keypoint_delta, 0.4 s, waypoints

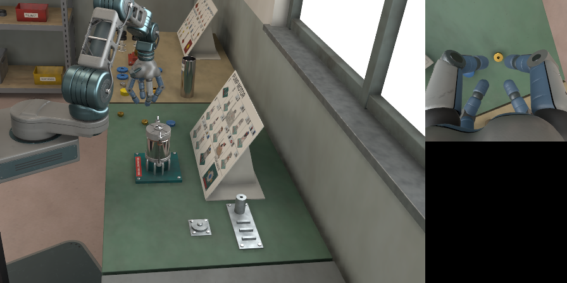R -189 802 1665, 0 100 -1, -38 1 92, 43, tips 0 -30 157, 32 0 158, 0 33 158, -32 0 158. Base. Camera 919, 4 50 86, 100 -8 0

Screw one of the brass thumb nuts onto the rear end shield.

R498532508499500509501499496t500502500i497500499m500497499r504500499 B500500500
